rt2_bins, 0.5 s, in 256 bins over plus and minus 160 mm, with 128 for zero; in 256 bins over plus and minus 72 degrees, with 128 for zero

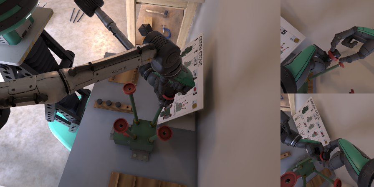R 561 -144 397, -16 -16 -98, 82 54 -22, 31, tips 14 23 124, 25 67 125, 5 71 126, -10 43 56, -22 42 51. L 554 -168 345, 1 -99 13, -99 1 14, 0, tips 16 -46 121, 24 -52 126, 5 -42 121, -10 -43 56, -22 -42 51. Base. Camera 511 -445 883, -7 49 -87, 99 17 2

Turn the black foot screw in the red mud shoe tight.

0 129 127 128 144 135 212 174 128 128 128 128 128 128 128 127 128 128 128 128 128 128 128 128 128 128 128 128 128 255 128 128 128 128 128 128 128 128 128 128 128 128 128 128 128 128 128 128
